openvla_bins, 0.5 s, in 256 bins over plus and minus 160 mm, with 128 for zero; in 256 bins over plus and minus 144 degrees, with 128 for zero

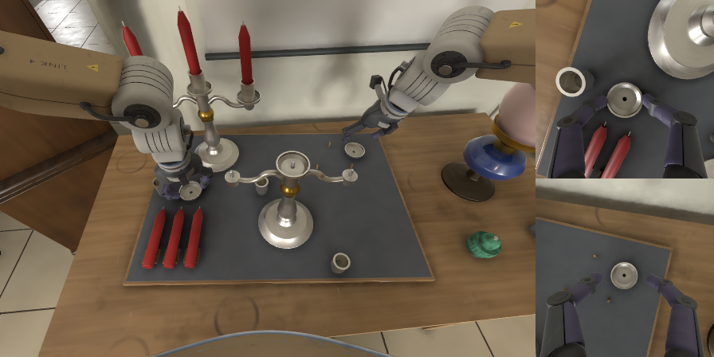R 239 -107 640, -8 25 97, 98 -16 12, 65, tips 0 -41 146, 0 40 147. L -187 26 600, -9 42 90, 89 -37 26, 48, tips 0 33 146, 0 -32 146. Base. Head -1 54. Camera 530, 0 -59 -81

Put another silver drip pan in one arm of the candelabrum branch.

128 128 128 128 128 128 132 128 128 128 128 128 128 138 95 68 127 136 139 66 128 126 128 128 129 128 128 128 128 128 128
